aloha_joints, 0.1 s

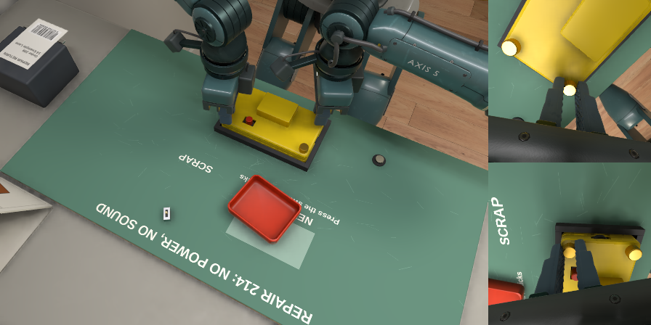R joints 109 26 -115 109 -79 69 -28, 407 -77 60, 1 0 -100, -96 -27 -1, 15. L joints 81 31 -84 123 85 -95 27, 334 71 60, 0 0 -100, -90 -43 0, 15. Torso joints 327. Base. Camera 756 134 617, -43 -22 -88, -46 89 0
[1.422, 0.538, -1.471, 2.153, 1.476, -1.657, 0.477, 0.14, 1.908, 0.453, -2.007, 1.904, -1.371, 1.210, -0.492, 0.13, 0.327, 0.000, 0.000, 0.000]

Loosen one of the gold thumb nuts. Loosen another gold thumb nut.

[1.400, 0.537, -1.447, 2.151, 1.469, -1.678, 1.003, 0.00, 1.872, 0.464, -1.965, 1.900, -1.396, 1.251, -1.010, 0.00, 0.327, 0.000, 0.000, 0.000]
